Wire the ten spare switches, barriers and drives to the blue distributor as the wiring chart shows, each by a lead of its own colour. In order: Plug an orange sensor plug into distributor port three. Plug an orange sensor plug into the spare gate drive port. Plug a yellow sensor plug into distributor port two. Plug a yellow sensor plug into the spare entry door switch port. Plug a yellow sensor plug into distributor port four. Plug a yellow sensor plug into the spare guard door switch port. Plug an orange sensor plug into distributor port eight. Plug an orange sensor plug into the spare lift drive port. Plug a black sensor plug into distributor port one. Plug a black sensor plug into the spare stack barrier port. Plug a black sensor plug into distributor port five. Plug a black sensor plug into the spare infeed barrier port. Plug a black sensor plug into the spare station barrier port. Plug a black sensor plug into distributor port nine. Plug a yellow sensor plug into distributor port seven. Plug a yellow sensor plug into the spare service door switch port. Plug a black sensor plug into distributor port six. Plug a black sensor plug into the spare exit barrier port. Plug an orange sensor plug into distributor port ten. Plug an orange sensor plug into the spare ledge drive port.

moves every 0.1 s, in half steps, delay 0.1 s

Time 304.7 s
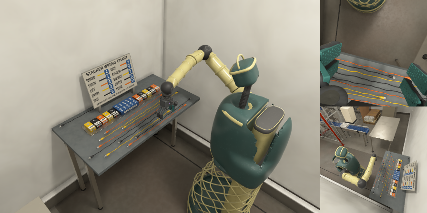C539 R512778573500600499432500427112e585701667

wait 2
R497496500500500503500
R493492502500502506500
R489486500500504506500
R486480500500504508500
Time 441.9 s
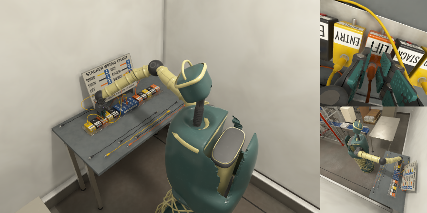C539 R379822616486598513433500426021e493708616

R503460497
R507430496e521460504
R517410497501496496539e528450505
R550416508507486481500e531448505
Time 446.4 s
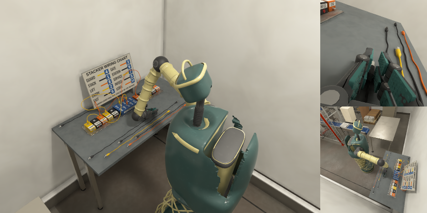C539 R490834646563536569574499433013e501703622

R487468485e510474498
R474444475500502503500e510460493
R462428470500506506500e510448487
R444424478499520518500e521446492
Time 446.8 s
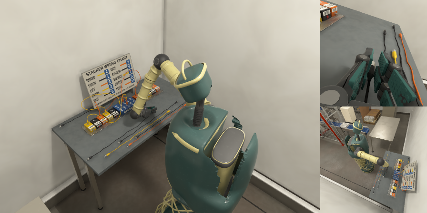C539 R486825642563538568574500432013e503698621

R430430492499532530500e533456503
R428444506498538537500e539470512
R430456513498540540500e540482516
R430462516497540541500e539490517
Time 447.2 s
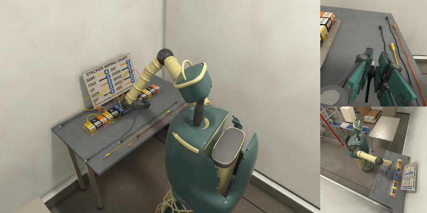C539 R472811640566554552554514417013e509689621

R430462516498540542500e536492517
R431462515500540541500e534494516
R431462515500540541500e530496515
R430462516498540542500e530498515
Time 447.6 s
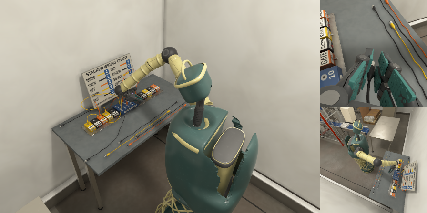C539 R456802643560574531520524405013e516687624

R427462516498540542500e530500515
R430462516498540542500
R430462516498540542500
R428464515500540544500
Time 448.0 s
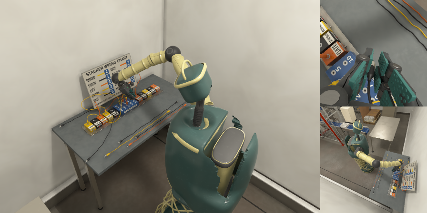C539 R440794647541590515483523404013e522686627

R427466516500540544500e529504513
R427478516501538545500e527508515
R428498518506534547500e523508513
R431532518511530549500e520512514
